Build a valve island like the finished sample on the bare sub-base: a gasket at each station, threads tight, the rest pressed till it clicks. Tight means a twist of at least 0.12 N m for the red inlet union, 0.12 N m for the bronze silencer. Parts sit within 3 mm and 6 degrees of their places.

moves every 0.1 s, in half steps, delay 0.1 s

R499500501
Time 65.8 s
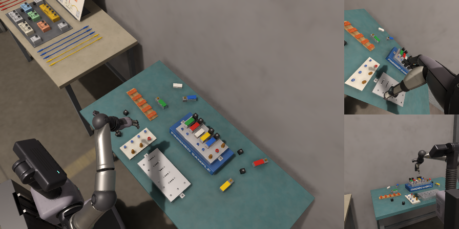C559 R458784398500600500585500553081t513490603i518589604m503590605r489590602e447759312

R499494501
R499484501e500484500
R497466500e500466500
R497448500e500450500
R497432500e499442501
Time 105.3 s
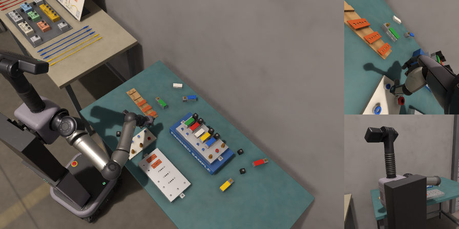C559 R477851441499600499587501550021t514516590i514563592m506536562r492534555e444799356

R478496587501580499500
R478494587501580499500
R477496588500580497500e541422686
R475496590500580497500e520444688
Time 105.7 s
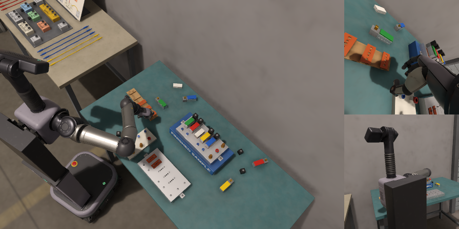C559 R475851454499600499599501510021t514516590i514563592m506536562r492534555e459785379

R472496593500580497500e504466675
R471498591501580499500
R471500591501580499500
R471504588501578499500
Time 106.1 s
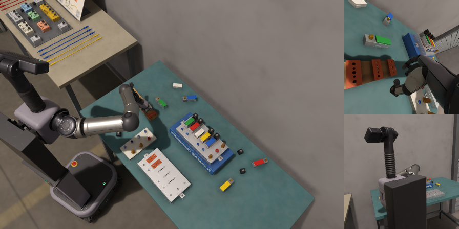C559 R472850468500600499595500469021t514516590i514563592m506536562r492534555e461777407

R471510586500576500500
R472520581501570501500
R476530566501558501500
R481538546501542499500
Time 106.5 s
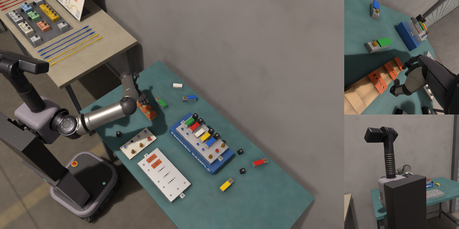C559 R468852482500600499572500431021t514516590i514563592m506536562r492534555e455780432

R489530526501524499500
hold
R496506504
hold
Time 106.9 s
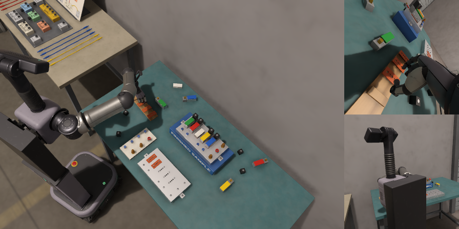C559 R466857487500600500562500421021t514516590i514563592m506536562r492534555e452783437

hold
R497498500500500500500
R499500499t499499500i499501499e503508497
R497510497
R498522496
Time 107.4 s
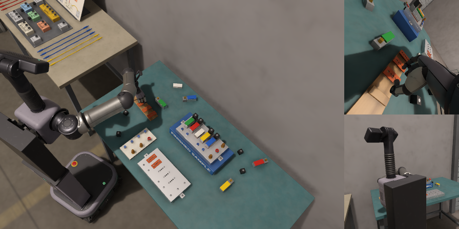C559 R466857487500600500561500421022t514515590i513563591m506536562r492534555e452784437

R498536496
R497542497
R497542497
R496534499
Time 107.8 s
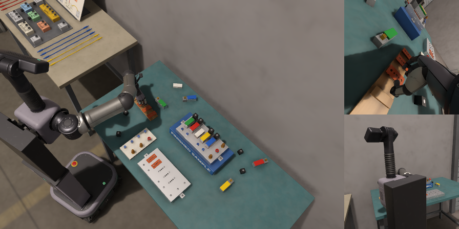C559 R466863486500600500561500421023t513515590i513564591m506536562r492534555e452786437

R497520500
R497510500
hold
hold
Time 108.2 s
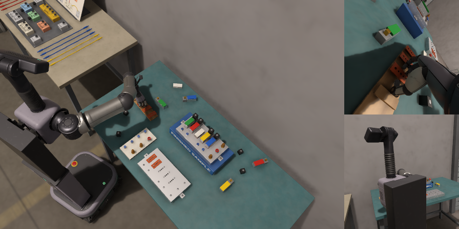C559 R466866486500600500561500421023t513515590i513564591m506536562r492534555e452788438

hold
hold
hold
R497498497
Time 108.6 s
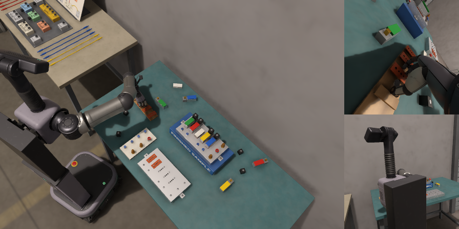C559 R466866486500600500561500421023t513515590i513564591m506536562r492534555e452788438

hold
hold
hold
hold
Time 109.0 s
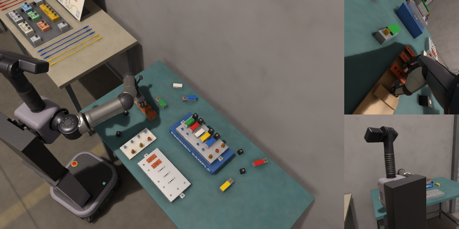C559 R466866486500600500561500421023t513515590i513564591m506536562r492534555e452788438

hold
Rt501504500i501495500
hold
hold
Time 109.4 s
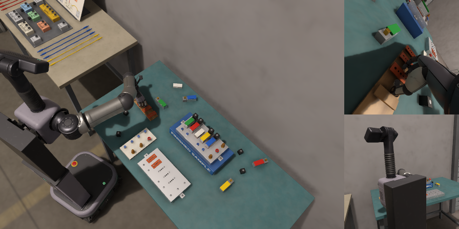C559 R466866486500600500561500421020t514516590i514562591m506536562r492534555e452788438

Rt500502500i500496500
Rt500502500i500496500
Rt500502500i500496500
Rt500503500i500496500
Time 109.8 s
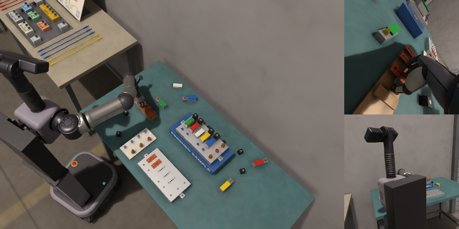C559 R466866486500600500561500421014t514520590i514556591m506536562r492534555e452788438

Rt500500499i500499500
Rt500502499i500497499m500500499r500500499
Rt501504499i501496498m500500497r500500497
R497494500
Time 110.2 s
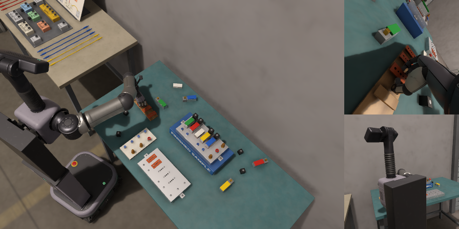C559 R466866486500600500561500421013t514521590i514556591m506536561r492534554e452788438

R497484500t501505499i501495498m500500497
R500470492500494500500t500505499m500500497r500500498
R504454476500482500500r500500498e522470460
R512448456500466500500m500500497r500500498e534462433
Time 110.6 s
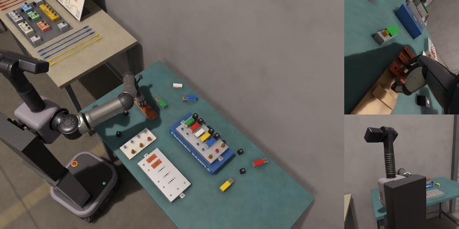C559 R466863485500600500564500423012t514521591i515555591m506536557r492534551e453786436

R518452435500448500500e542458404
R524462420500434500500t500504498m500500497r500500498e544464382
R525474410500426500500
R525484407500422500500
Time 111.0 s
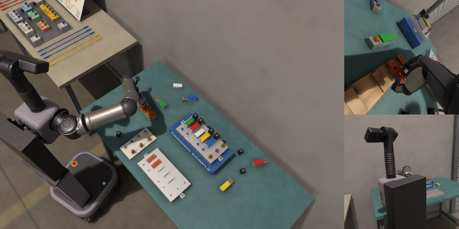C559 R470857475500600500583500445012t514522591i515556591m506536554r492534549e459780420

R523488406500422500500m500501499r500501499
R523492406500422500500
R523492406500422500500
R523494406500422500500
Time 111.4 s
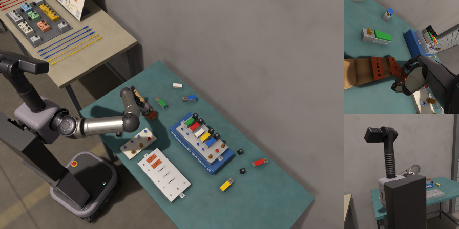C559 R474855460500600500599500483012t514522590i515556591m506537553r492535548e462780396

R522494408500420500500r500501499
R522494408500420500500
R523494409500420500500e400616316
R525494407500420500500
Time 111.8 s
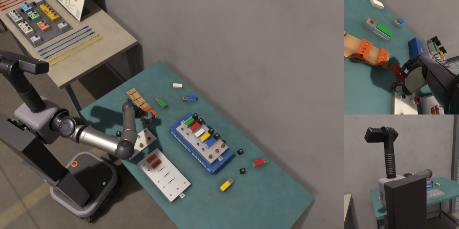C559 R478855446498600500597501524012t514522590i515556591m506537553r492535547e453793366

R529494406500420497500
R529494403500420497500
R532494403500420497500
R532492403500422497500
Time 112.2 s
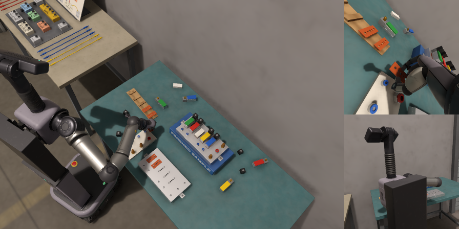C559 R481854434498600500582502557012t514522590i515556591m506537553r492536547e439803351

R533490404500422497500
R532490406501422496500
R532490406503420497500e470504482
R530490407501420499500e486512495
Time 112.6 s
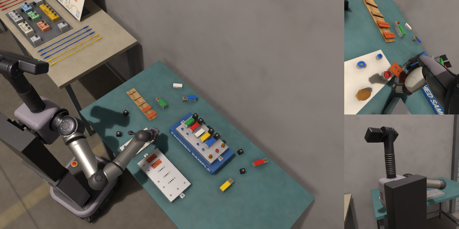C559 R486853419499600499553502585012t514522590i515556591m506537553r492536547e429803343

R529490409501418499500
R528490410501418499500
R528492410501418499500
R528492410503418500500
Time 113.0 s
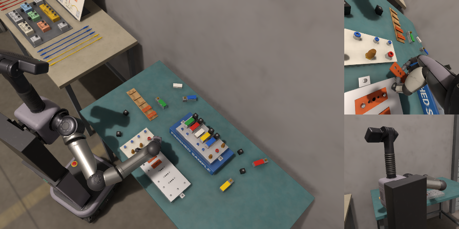C559 R491852403500600499509501600012t514522590i515556591m506537553r492536547e428805343

R528492410500418500500
R528494410500418500500
R528496410500420500500
R528502413500422500500
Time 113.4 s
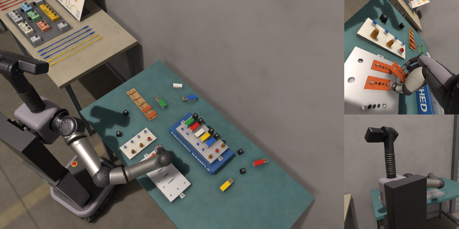C559 R495852389500600500467500594012t514522590i515556591m506537553r492536547e435802348

R525512419500428500500
R520522433500440500500
R514530453499456499500
R509530470499474499500
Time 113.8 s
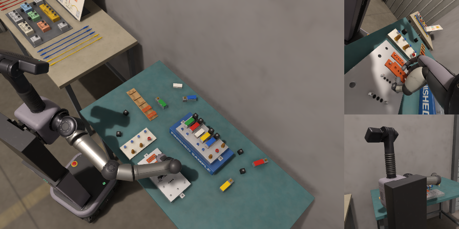C559 R499854379500600501440499580012t514522590i515556591m506537553r492536547e442799353

hold
hold
R499502499499498499500
hold
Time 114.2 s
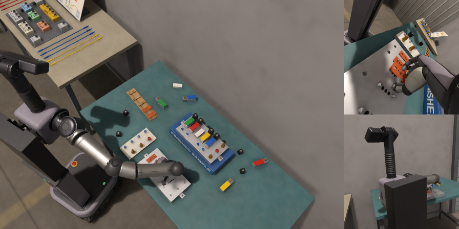C559 R500857376500600500433500575012t514522590i515556591m506537553r492536547e446798357

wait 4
R497500503
hold
R499500504
hold
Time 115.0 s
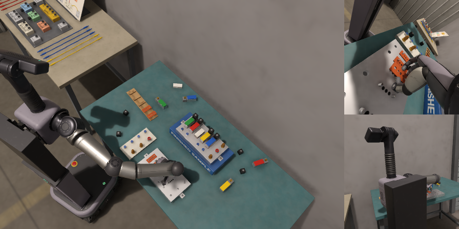C559 R499857376500600500433500575012t514522590i515556591m506537553r492536547e446798357

hold
R497498503
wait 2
R497502500501500501500
R497508500
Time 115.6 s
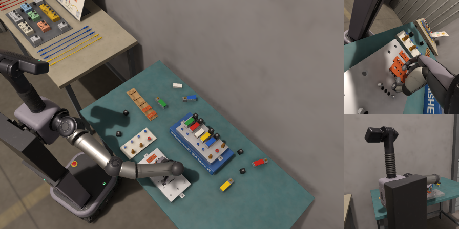C559 R499857376500600500433500575012t514522590i515556591m506537553r492536547e446798357

R499510501
R499510501
R497508503
R497506503
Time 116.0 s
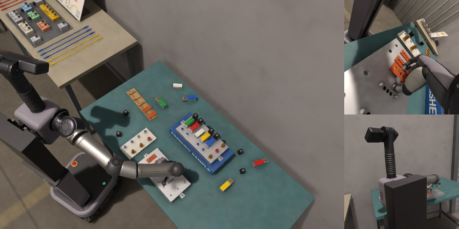C559 R500859376500600501433499575012t514522590i515556591m506537553r492536547e446798358

hold
hold
R499500501
hold
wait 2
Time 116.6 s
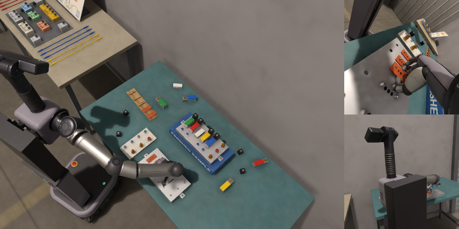C559 R499860376500600501433499575012t514522590i515556591m506537553r492536547e447798358

hold
hold
R497500503500500503500
hold
hold
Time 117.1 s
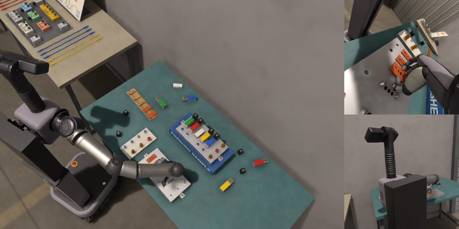C559 R500860376499600501433499575012t514522590i515556591m506537553r492536547e447798358

hold
R499498501
hold
hold
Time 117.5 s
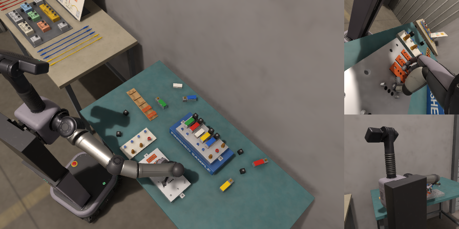C559 R500860376498600501433498575012t514522590i515556591m506537553r492536547e447797359

hold
R499498501
hold
hold
hold
R497498503
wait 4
R497502500
R497504500
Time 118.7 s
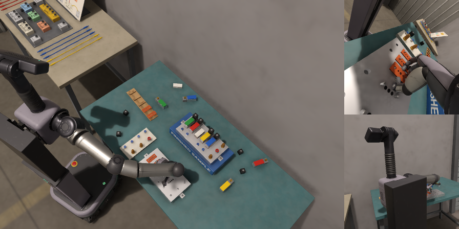C559 R500860376498600501433498575012t514522590i515556591m506537553r492536547e447797359

hold
R497502503
hold
hold
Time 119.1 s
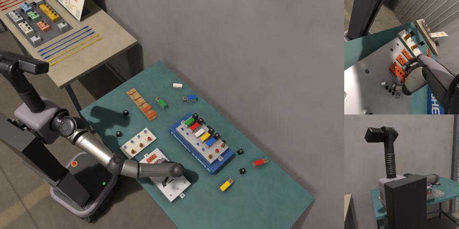C559 R500861376498600501433498574012t514522590i515556591m506537553r492536547e448797359

hold
Rt499502499r500501500
Rt500501500i500498500r500501500
Rt500499500i500501500r500499500
Rt500498500i500502500r500499500
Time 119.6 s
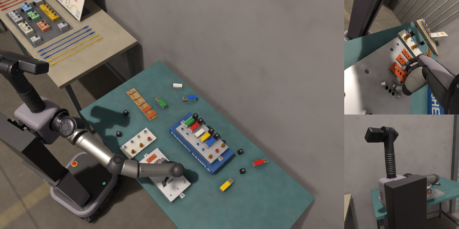C559 R500861376498600501433498575012t514522591i515556591m506537553r492536547e448797359

Rt500496500i500503500
Rt499495501i499504500
Rt499495500i499505500m500499504r500499504
Rt499497500m500499506
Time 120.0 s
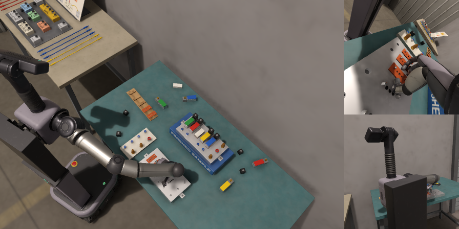C559 R500861376498600501433498575019t514518591i514560592m506537553r492535547e448797359

Rm500499506r500500506
R499498501m500500505r500499505
R499496501t500501500m500500504
R499490501
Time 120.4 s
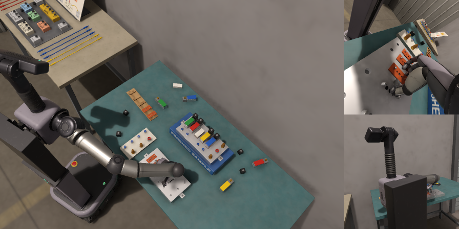C559 R500861376498600501433498575022t513515591i514563592m506536560r492534554e448797359

R497480503r500500501
R496468502499500499500
R496458502
R497452500
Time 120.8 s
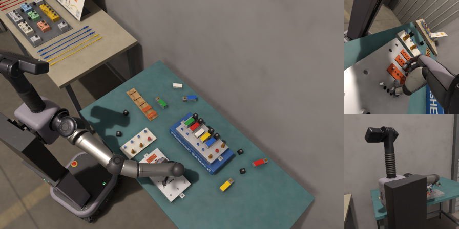C559 R500859376499600501433498574021t513516591i514563592m506536562r492534555e447797359

R499452501500500497500
R499464501
R499478501499500499500
hold
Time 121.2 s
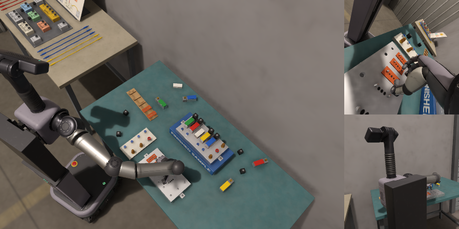C559 R500853376500600501433499574021t513516591i514563592m506536562r492534555e445797357

hold
hold
hold
B499496495
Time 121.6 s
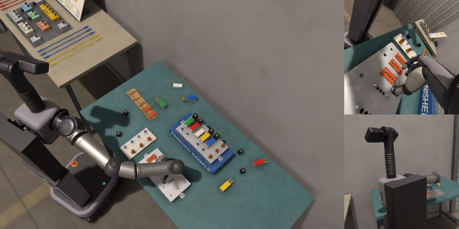C559 R500851376500600500433500574021t513516591i514563592m506536562r492534555e445797356

B494484482
B488469465
R501502493 B483457452
B482452447
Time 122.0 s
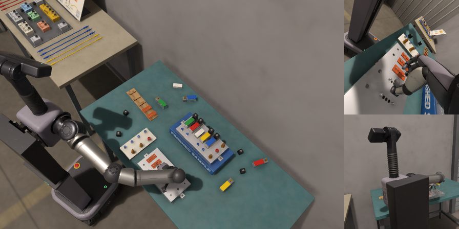C559 R502851360500600499438500579021t513516591i514563592m506536562r492534555e447797347

B483455450
B488466462
B494483479
B501489487
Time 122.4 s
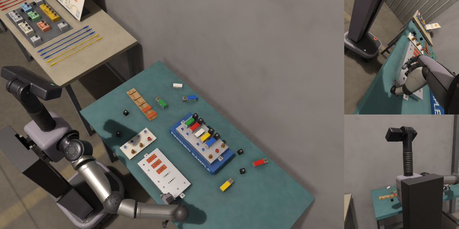C559 R506852325500600501449499586021t513516591i514563592m506536562r492534555e448797319

B508482480
B515466464
B519454452
B520450448
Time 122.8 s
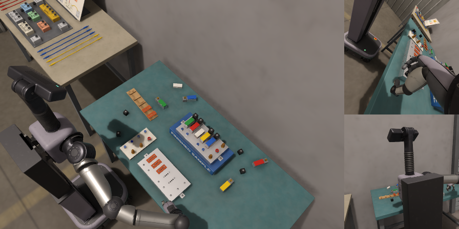C559 R509851313500600500455500589021t513516591i514563592m506536562r492534555e452797310

B518454452
B514465463
B507481480
hold
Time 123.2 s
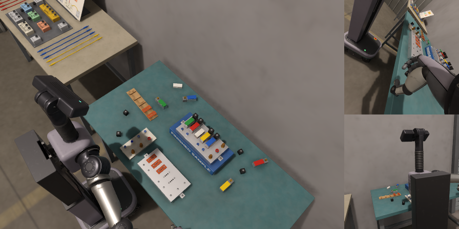C559 R518852287499600500467499594021t513516591i514563592m506536562r492534555e459797290

hold
hold
hold
hold
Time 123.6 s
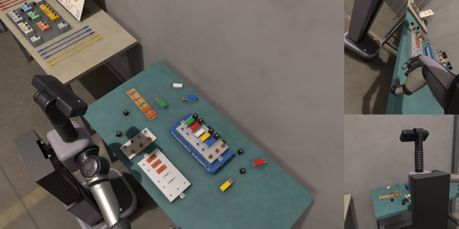C559 R517851288500600500467500594021t513516591i514563592m506536562r492534555e459797290

hold
hold
R493498524t500499500i500501500
R490498546500498500500
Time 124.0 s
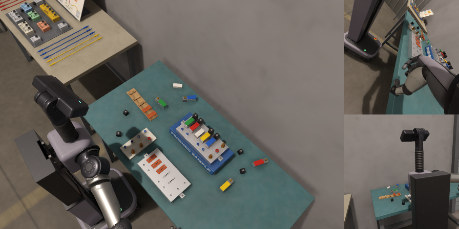C559 R517851288500600500467500594021t513516591i514563592m506536562r492534555e459797290

R482498585500496500500
R474498619500494500500
R468496649500492500500
R466496666500492500500
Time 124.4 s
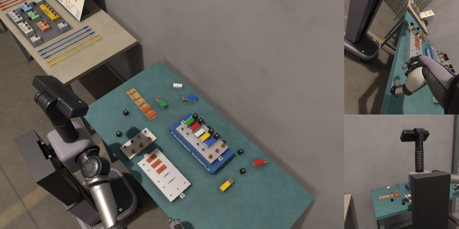C559 R514851302500600499464500593022t513515591i513564592m506536562r492534555e453799287

R463496675501490499500
R462498679503492500500
R460498681503490500500
R460498681501492501500
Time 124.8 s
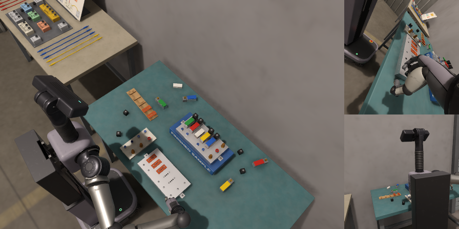C559 R510851328500600499460501592022t513515591i513564592m506536562r492534555e452799287

R460498681501490501500
R460496681501492501500
R460498681503490500500
R460498681503492500500
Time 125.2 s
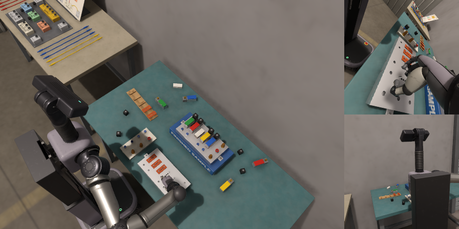C559 R504851355500600499455501589022t513515591i513564592m506536562r492534555e461796291

R462498679503490500500
R462498679501492499500
R462498679500490500500
R460498681500492500500
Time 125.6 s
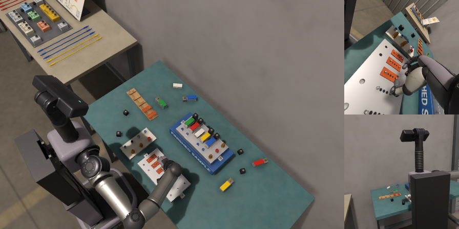C559 R499851382500600499451501587022t513515591i513564592m506536562r492534555e477788302

R460498681500492500500
R460500681503492500500
R462500679503490500500
R462498682503490500500
